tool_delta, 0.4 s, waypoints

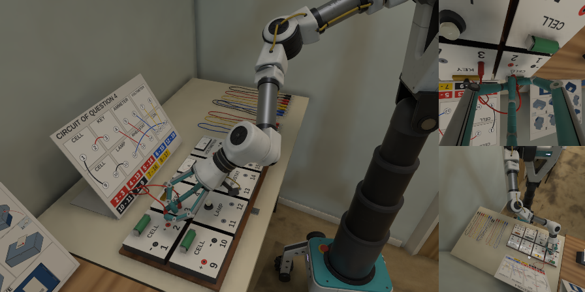R -138 615 537, -71 70 -9, -39 -50 -78, 14, tips 0 -1 196, 16 10 197, 18 -10 178. Base. Camera 711, 0 60 80, 100 0 0

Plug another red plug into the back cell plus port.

R503493506493505507486t500505499i486491494m500500500 B500499500
